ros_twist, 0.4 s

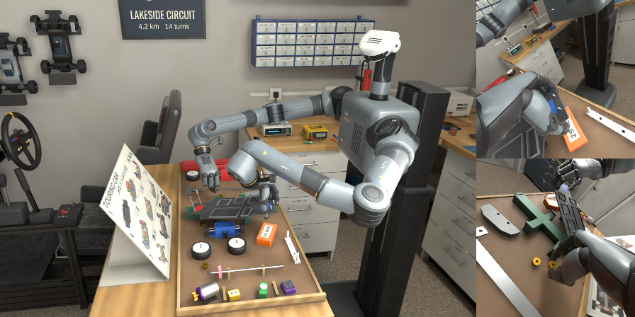R 642 -52 58, -1 0 -100, -25 97 0, 4, tips 16 32 123, 25 61 124, 6 45 64, -13 42 57. L 462 198 115, -21 11 -97, 47 88 0, 63, tips 17 -6 123, 27 -87 124, 6 -84 124, -16 -88 121. Base. Camera 669 1166 737, -10 -91 -41, -99 10 1

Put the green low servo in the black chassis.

right_twist: {linear: {x: 0.085, y: -0.035, z: -0.065}, angular: {x: 0.00, y: -0.01, z: -0.44}}
right_gripper: {position: 0.000}
right_thumb: {thumb_x: 0.000, thumb_y: 0.000, thumb_z: 0.000}
right_index: {index_x: 0.000, index_y: 0.000, index_z: 0.000}
right_middle: {middle_x: 0.000, middle_y: 0.000, middle_z: 0.000}
right_ring: {ring_x: 0.000, ring_y: 0.000, ring_z: 0.000}
left_twist: {linear: {x: 0.000, y: 0.000, z: 0.000}, angular: {x: 0.00, y: 0.00, z: 0.00}}
left_gripper: {position: 0.047}
left_thumb: {thumb_x: 0.000, thumb_y: 0.000, thumb_z: 0.000}
left_index: {index_x: 0.000, index_y: 0.000, index_z: 0.000}
left_middle: {middle_x: 0.000, middle_y: 0.000, middle_z: 0.000}
left_ring: {ring_x: 0.000, ring_y: 0.000, ring_z: 0.000}
cmd_vel: {linear: {x: 0.000, y: 0.000}, angular: {z: 0.000}}
